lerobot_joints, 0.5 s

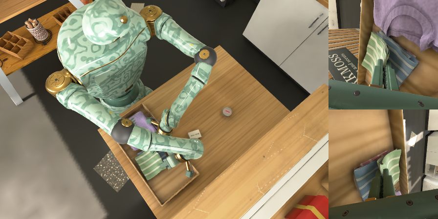R joints 111 -6 -129 44 -123 132 4, 600 -157 69, -25 -62 -75, -9 -75 65, 3. L joints 111 7 -113 92 -97 31 -106, 519 -142 69, 11 -65 -75, 9 76 -64, 4. Torso joints 181. Base. Camera 658 -196 1011, -25 24 -94, 70 71 -1
{"right_j1.pos": 110.5, "right_j2.pos": -5.8, "right_j3.pos": -129.5, "right_j4.pos": 43.5, "right_j5.pos": -123.1, "right_j6.pos": 132.2, "right_j7.pos": 4.0, "right_grip.pos": 3, "left_j1.pos": 111.0, "left_j2.pos": 7.4, "left_j3.pos": -112.5, "left_j4.pos": 91.8, "left_j5.pos": -96.5, "left_j6.pos": 31.2, "left_j7.pos": -106.1, "left_grip.pos": 4, "t1.pos": 181.1, "forward.pos": 0.0, "left.pos": 0.0, "turn_left.pos": 0.0}

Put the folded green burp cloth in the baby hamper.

{"right_j1.pos": 106.5, "right_j2.pos": -11.7, "right_j3.pos": -132.3, "right_j4.pos": 33.7, "right_j5.pos": -123.6, "right_j6.pos": 133.2, "right_j7.pos": 0.4, "right_grip.pos": 0, "left_j1.pos": 108.9, "left_j2.pos": 10.7, "left_j3.pos": -113.3, "left_j4.pos": 93.5, "left_j5.pos": -97.1, "left_j6.pos": 28.6, "left_j7.pos": -107.4, "left_grip.pos": 0, "t1.pos": 181.1, "forward.pos": 0.1, "left.pos": -0.2, "turn_left.pos": 0.0}
